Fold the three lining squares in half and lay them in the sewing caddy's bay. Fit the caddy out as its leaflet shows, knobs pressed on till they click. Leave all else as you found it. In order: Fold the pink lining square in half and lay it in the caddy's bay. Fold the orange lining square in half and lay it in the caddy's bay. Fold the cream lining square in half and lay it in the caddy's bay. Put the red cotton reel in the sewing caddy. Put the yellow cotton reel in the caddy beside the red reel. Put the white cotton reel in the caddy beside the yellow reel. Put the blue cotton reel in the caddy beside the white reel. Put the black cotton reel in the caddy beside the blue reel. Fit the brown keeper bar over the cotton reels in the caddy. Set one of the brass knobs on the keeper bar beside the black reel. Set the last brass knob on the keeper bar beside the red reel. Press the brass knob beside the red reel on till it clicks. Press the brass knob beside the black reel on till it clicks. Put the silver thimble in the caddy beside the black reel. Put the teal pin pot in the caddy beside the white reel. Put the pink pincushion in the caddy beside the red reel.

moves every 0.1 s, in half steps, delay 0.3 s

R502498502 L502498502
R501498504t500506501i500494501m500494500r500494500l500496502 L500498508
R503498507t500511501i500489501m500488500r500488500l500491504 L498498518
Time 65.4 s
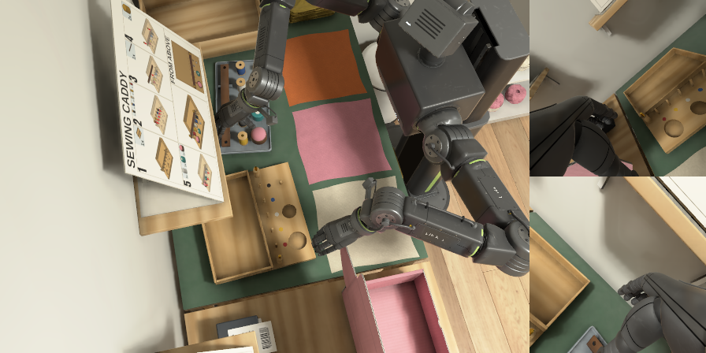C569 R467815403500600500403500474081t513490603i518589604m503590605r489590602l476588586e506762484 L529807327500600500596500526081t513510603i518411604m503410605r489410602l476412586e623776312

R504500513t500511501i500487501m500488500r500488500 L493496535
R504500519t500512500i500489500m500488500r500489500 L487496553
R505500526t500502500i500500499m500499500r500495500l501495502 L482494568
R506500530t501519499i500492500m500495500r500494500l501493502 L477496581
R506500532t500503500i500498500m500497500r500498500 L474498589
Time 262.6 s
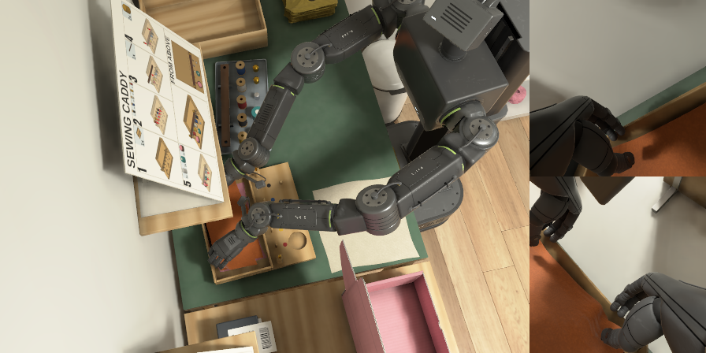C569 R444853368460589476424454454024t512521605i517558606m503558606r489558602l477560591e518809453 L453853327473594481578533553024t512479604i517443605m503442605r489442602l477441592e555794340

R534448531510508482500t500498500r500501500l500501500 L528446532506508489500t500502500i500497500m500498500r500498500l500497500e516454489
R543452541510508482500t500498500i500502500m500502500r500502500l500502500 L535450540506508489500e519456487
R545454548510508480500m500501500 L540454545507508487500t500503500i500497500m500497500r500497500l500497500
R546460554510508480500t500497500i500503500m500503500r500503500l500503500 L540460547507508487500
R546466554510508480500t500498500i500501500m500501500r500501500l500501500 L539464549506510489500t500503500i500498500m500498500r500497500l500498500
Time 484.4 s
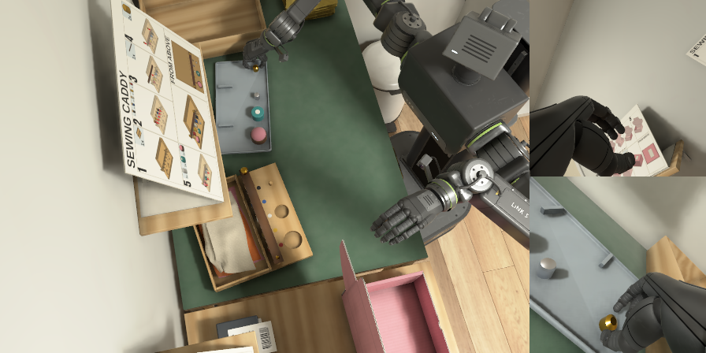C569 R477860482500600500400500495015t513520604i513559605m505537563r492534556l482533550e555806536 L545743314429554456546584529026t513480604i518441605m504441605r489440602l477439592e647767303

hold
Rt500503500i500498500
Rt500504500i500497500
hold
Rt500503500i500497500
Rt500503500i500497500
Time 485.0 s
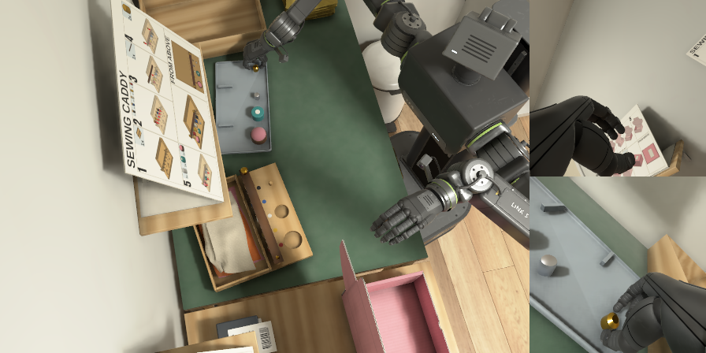C569 R477861482500600500400500495013t513522604i513558605m505537563r492534556l482533550e555806536 L545743314429554456546584529026t513480604i518441605m504441605r489440602l477439592e647767303

Ri500497500
Rt500503500i500497500
Rt500498500i500497500
Rt500502499m500500499r500500499
Rt501507498i501494498m500500498r500500498l501500499
Rt501511497i501492497m500500497r500500497l501500498
Rm500500497
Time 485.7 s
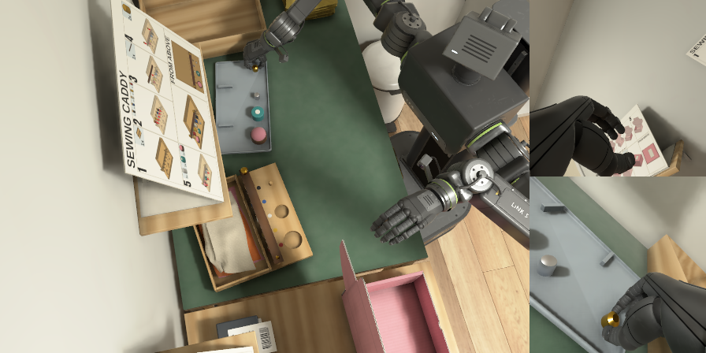C569 R477861482500600500400500495009t513524604i513554605m505537563r492534556l482533550e555806536 L545743314429554456546584529026t513480604i518441605m504441605r489440602l477439592e647767303

Ri501492498m500500497r500500498l501500498
Rm500500497r500500498l500500498
Rr500500498
Rm500500497r500500498l500500498
hold
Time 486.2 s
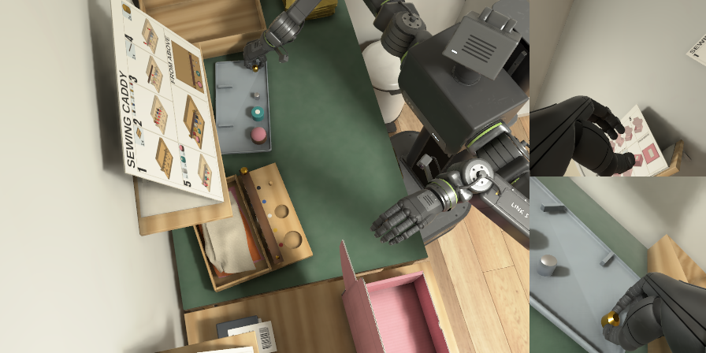C569 R477861482500600500400500495006t513526604i513553605m505537558r492534552l483533547e555806536 L545743314429554456546584529026t513480604i518441605m504441605r489440602l477439592e647767303

Rm500500498r500500498l500501498
Rm500500498r500500498
R502488500
R502476498
R503460495500498500500i501491497m500501499r500501499l500501499
R503450486e495504497
R504444468500494500500
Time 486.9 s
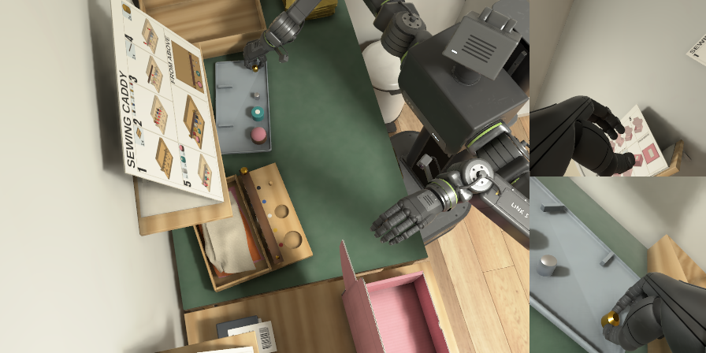C569 R477860482500600500400500495006t513526604i513553605m505537554r492533549l482534544e555805536 L545743314429554456546584529026t513480604i518441605m504441605r489440602l477439592e647767303

R507444444500490500500
R511448416500488500500m500500499r500501499l500500499
R513454395500486500500
R516460379500486500500
R519468367500486500500
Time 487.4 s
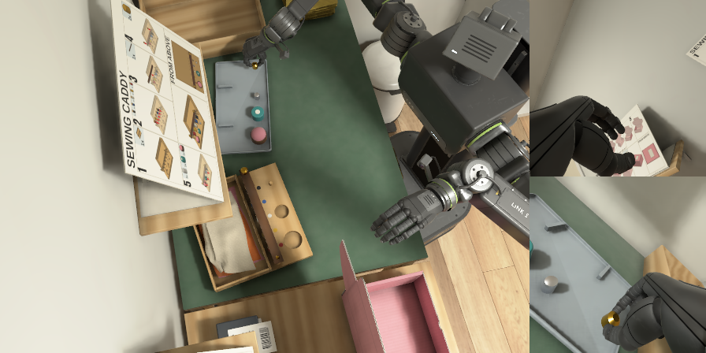C569 R478850476500600500400500491006t513526604i513553605m506538553r492534548l482535543e550804534 L545743315429554456546584529026t513480604i518441605m504441605r489440602l477439592e647767303

R519474365498486500500
R520478369498486500500
R519480375498486500500e418452422
R520482382498486502500e426452420
R519484386500486502500
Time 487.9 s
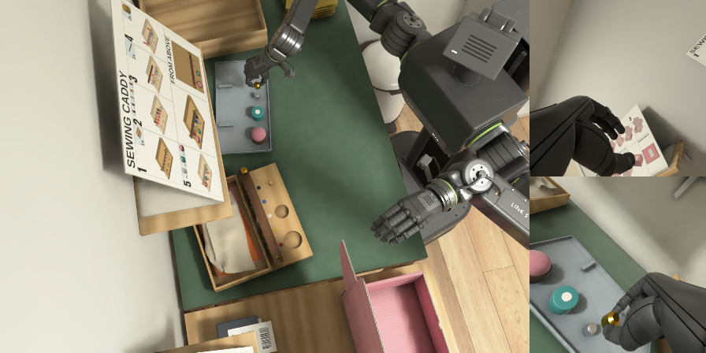C569 R480843450500600500402500481006t513526604i513553605m506538552r492535547l482535542e532796523 L545743314429554455546584529026t513480604i518441605m504441605r489440602l477439592e647767303

R521486386500484502500
R521486386500484500500
R521488384498484500500
R521490384498484502500
R521490384498486502500
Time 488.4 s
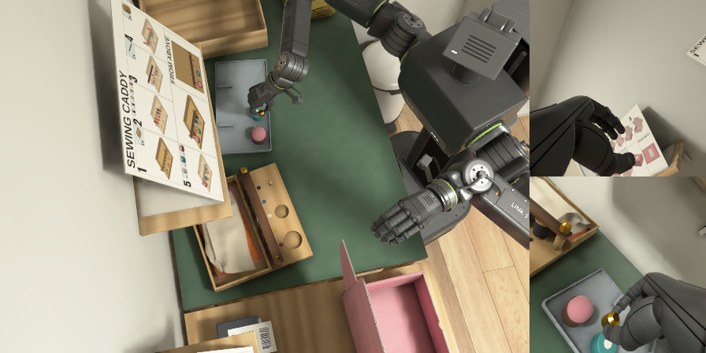C569 R484840426500600500404500471006t513526604i513553605m506538552r492535547l482535542e517787505 L545743314429554455546584529026t513480604i518441605m504441605r489440602l477439592e647767303

R521490384498486502500t499509498r499501500e466476393
R521490384498484502500e473478391
R521492384498484502500e479482392
R519494384498484502500
R518494383498484502500
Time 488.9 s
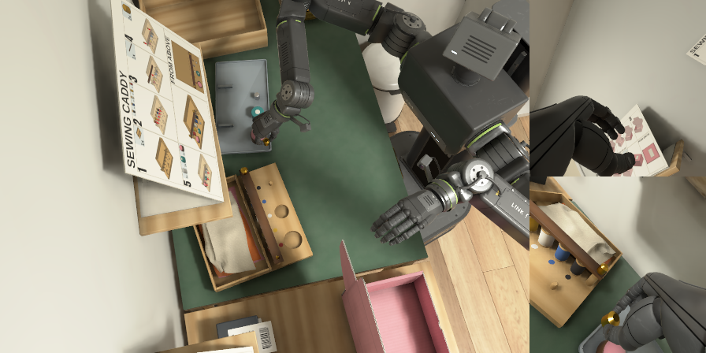C569 R487838401499600500408499461006t512526604i513553605m506538552r492536547l482535542e509781484 L545743314429554455546584529026t513480604i518441605m504441605r489440602l477439592e647767303

R518494383498484502500
R517496385498484502500
R515496385498484502500
R513496384498484502500
R512496382497484504500t502509498
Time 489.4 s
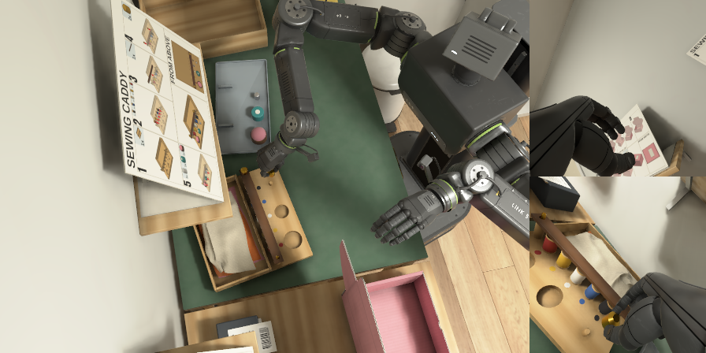C569 R491837376499600500413499451006t512526604i513553605m506538552r491536547l482535542e507780461 L545743314429554456546584529026t513480604i518441605m504441605r489440602l477439592e647767303

R512496382497484504500
R509496384497484504500
R507496385495484503500
R507498387495484503500
R503502396495484503500
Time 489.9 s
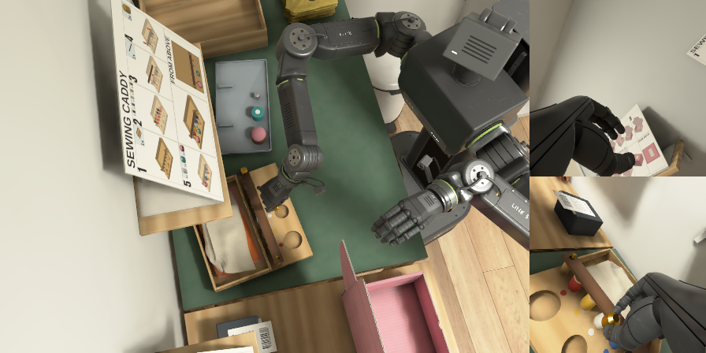C569 R493837351498600499419498441006t512526604i513553605m506538552r491536547l482535542e510782439 L545743314429554456546584529026t513480604i518441605m504441605r489440602l477439592e647767303

R500508410495488505500
R496512430495492505500
R494514450495494503500e530536453
R494512470e520532471
Re509526484
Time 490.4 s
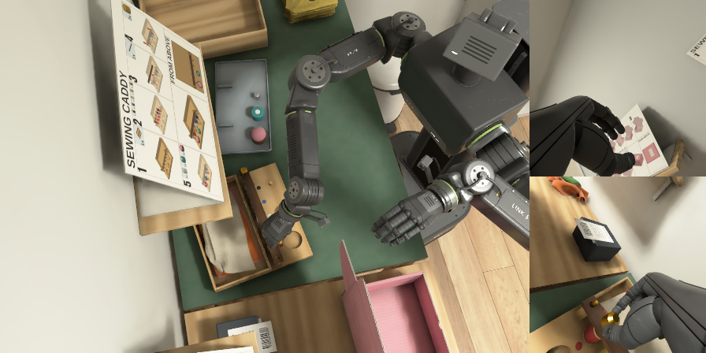C569 R494837329497600497426495433006t513526604i513553605m506538552r491536547l482535542e519788421 L545743314429554456546584529026t513480604i518441605m504441605r489440602l477439592e647767303

R498502498498500502500
hold
R501500504
hold
hold
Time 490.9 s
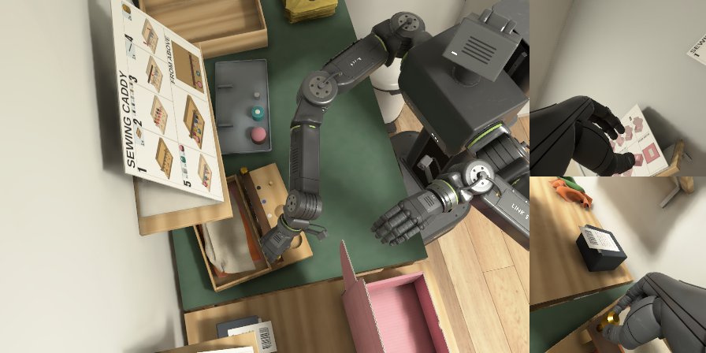C569 R493839323496600495427494432006t513526604i513553605m506538552r491536547l482535542e521792417 L545743314429554456546584529026t513480604i518441605m504441605r489440602l477439592e647767303

R499500504
R499500506500500498500
R499502506e500514500
R499502506500500498500e499518496
R499500504500500498500e501518496
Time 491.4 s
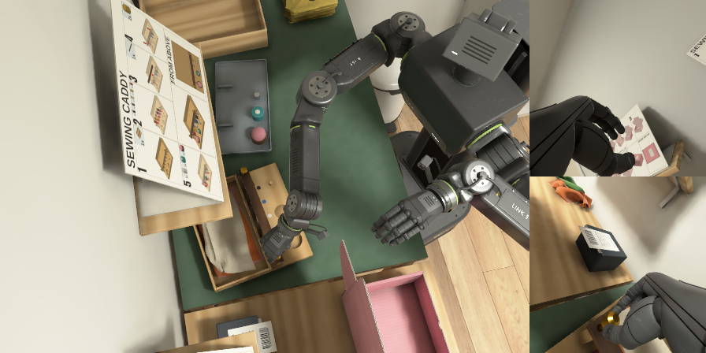C569 R493840323496600495427493432006t513526604i513553605m506538552r491536547l482535542e521792417 L545743314429554456546584529026t513480604i518441605m504441605r489440602l477439592e647767303

Re502510500
R501500504
hold
hold
hold
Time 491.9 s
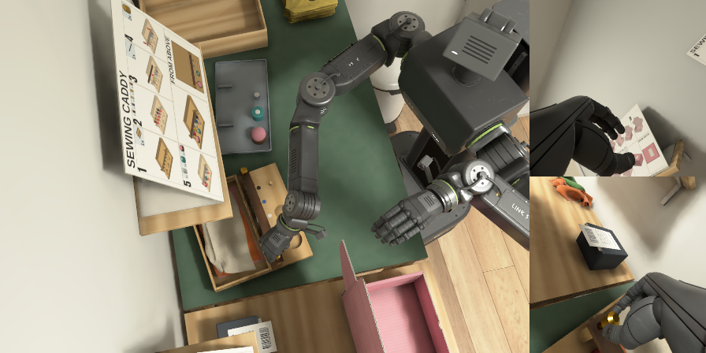C569 R493840323497600495427495432006t513526604i513553605m506538552r491536547l482535542e521795417 L545743314429554456546584529026t513480604i518441605m504441605r489440602l477439592e647768303

hold
hold
R501498506
hold
hold
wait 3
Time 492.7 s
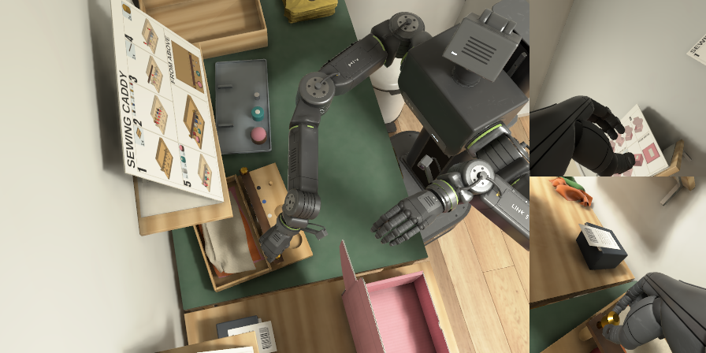C569 R493840324497600495427495432006t513526604i513553605m506538552r491536547l482535542e520795418 L545743314429554456546584529026t513480604i518441605m504441605r489440602l477439592e647768303

R502500502
R502500500
R502502500
R502504500
R502504502
R502504502
R501504504
R501506504
R501506504
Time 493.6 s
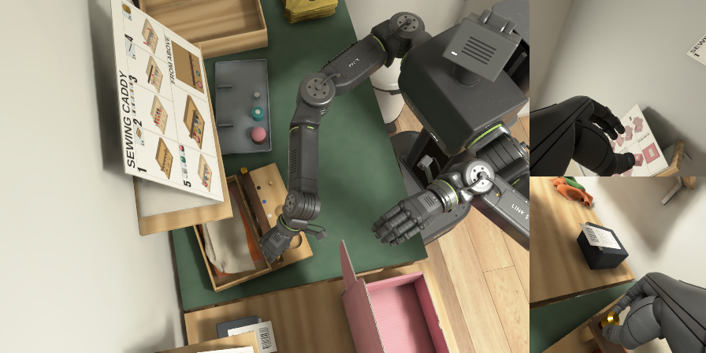C569 R493841323497600495427495432006t513526604i513553605m506538552r491536547l482535542e521795417 L545743314429554456546584529026t513480604i518441605m504441605r489440602l477439592e647768303

R502506502
R502504502
R502504502t500510497i501492498
hold
hold
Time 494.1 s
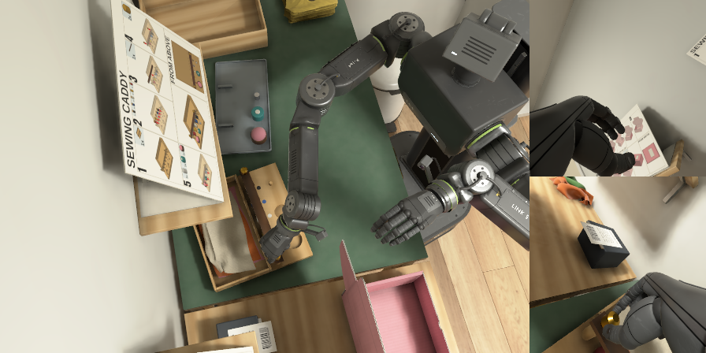C569 R493843323497600495427495432006t513526604i513553605m506538552r491536547l482535542e520796417 L545743314429554456546584529026t513480604i518441605m504441605r489440602l477439592e647768303

hold
Rt500507498i501493498
Rt500502499i500498499
Rt500499500i500501500
Rt500499500i500501500
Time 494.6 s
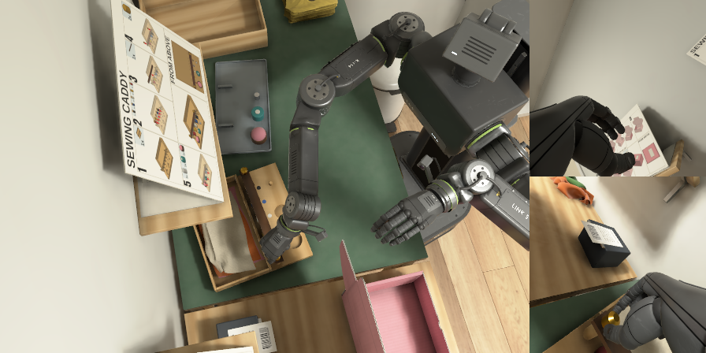C569 R493843323497600495427495432006t512527604i513553605m506538552r491536547l482535542e521796417 L545743314429554456546584529026t513480604i518441605m504441605r489440602l477439592e647768303

Rt500498500i500502500
Rt500498500i500502500
Rt500496500i500504500
Rt500496500i500503500m500499502r500500501l500500501
Rt501496500m500499506r500499504l501498504
